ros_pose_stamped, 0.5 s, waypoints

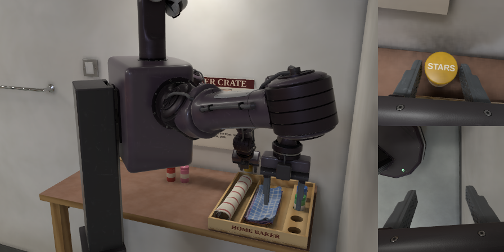R 302 -269 241, -1 0 -100, 75 -66 -1, 66. L 558 339 50, 42 48 -77, 76 -65 0, 50. Base. Camera -194 -948 672, 33 90 -28, 94 -35 0
right_pose: {position: {x: 0.3019, y: -0.2689, z: 0.2407}, orientation: {x: -0.910, y: -0.414, z: 0.004, w: 0.002}}
right_gripper: {position: 0.0656}
left_pose: {position: {x: 0.5583, y: 0.3394, z: 0.0498}, orientation: {x: -0.855, y: -0.391, z: -0.310, w: 0.141}}
left_gripper: {position: 0.0503}
base: {forward: 0.0000, left: 0.0000, turn_left: 0.000}

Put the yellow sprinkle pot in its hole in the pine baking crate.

right_pose: {position: {x: 0.3018, y: -0.2687, z: 0.2408}, orientation: {x: -0.910, y: -0.414, z: 0.004, w: 0.002}}
left_pose: {position: {x: 0.5580, y: 0.3396, z: 0.0503}, orientation: {x: -0.855, y: -0.392, z: -0.310, w: 0.140}}
left_gripper: {position: 0.0443}
base: {forward: -0.0001, left: 0.0000, turn_left: 0.000}
